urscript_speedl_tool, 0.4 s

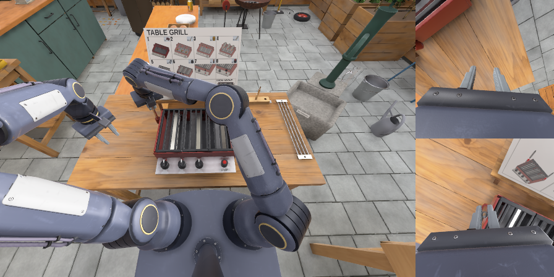R -257 499 484, -17 95 28, 86 0 52, 11. L -385 493 312, 0 100 0, -54 0 -84, 37. Base. Camera 1504, 0 85 53, 100 0 0

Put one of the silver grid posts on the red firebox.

speedl(in_tool([-0.018, 0.001, 0.050, 0.00, 0.00, 0.00]), a=5) # right
rq_move(255) # right
speedl(in_tool([0.000, 0.000, 0.000, 0.00, 0.00, 0.00]), a=5) # left
rq_move(169) # left
set_base([0.000, 0.000, 0.000])
